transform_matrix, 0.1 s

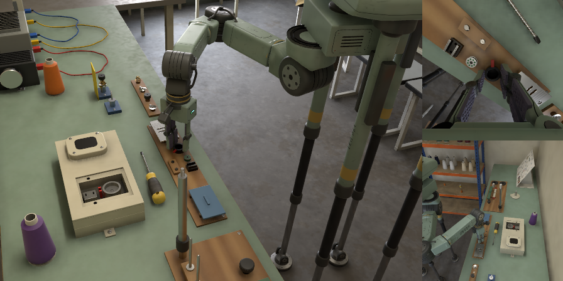R 570 13 833, 0 0 -100, 80 -60 0, 31. Base. Camera 668 1017 1626, -15 -78 -61, -99 16 4
matrix: 0.601 0.799 -0.001 0.570 0.799 -0.601 0.001 0.013 0.001 -0.001 -1.000 0.833; gripper: 0.031
base: 0.000 0.000 0.000

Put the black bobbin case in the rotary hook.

matrix: 0.601 0.799 -0.001 0.570 0.799 -0.601 0.002 0.013 0.001 -0.002 -1.000 0.836; gripper: 0.024
